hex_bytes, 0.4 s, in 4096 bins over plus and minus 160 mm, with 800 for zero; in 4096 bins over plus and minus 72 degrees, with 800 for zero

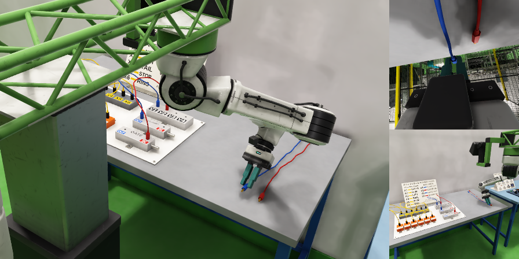R 255 910 1148, -37 72 -59, 85 0 -53, 15. Base. Camera 1813, 4 53 85, 100 -8 0

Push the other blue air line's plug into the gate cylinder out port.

5DE3B17D080385180CFEE800800800
